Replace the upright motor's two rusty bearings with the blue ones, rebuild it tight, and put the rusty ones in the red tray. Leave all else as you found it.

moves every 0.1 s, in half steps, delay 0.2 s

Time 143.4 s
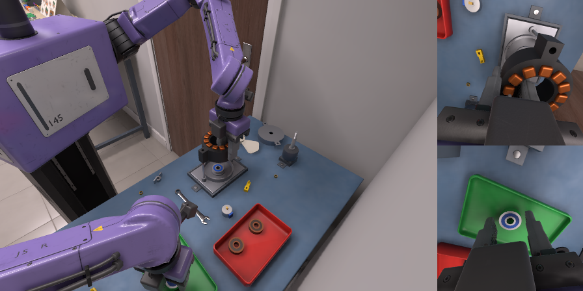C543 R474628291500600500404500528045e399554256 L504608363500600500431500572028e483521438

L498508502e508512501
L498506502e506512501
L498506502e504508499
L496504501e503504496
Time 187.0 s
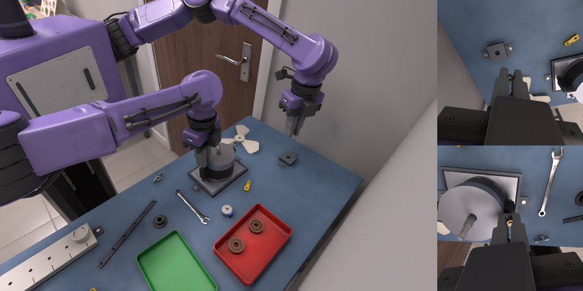C543 R487612358500600500449499414008e435542295 L550600377501600500405501470009e487528430

R500500500500554500500
R500500500500600500500
R500500500500640500500
R500500500500660500500e501524492
R500500500500668500500
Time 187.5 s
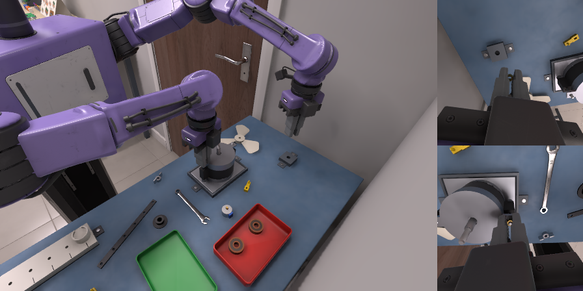C543 R487612358500600500434499425008e435543295 L550601377500600500405501470009e487528430

R500500500500672500500
R500500500500672500500
R500500500500672500500
R500500500500672500500
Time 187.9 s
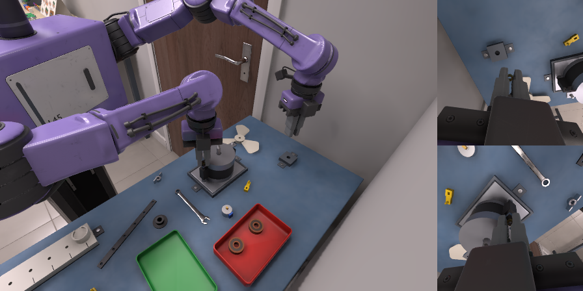C543 R487612358500600500400500497008e435546294 L550601377500600500405501470009e487528430

R500502500500672500500
R500502500500672500500e501536494
R500502500500674500500
R500502500500674500500
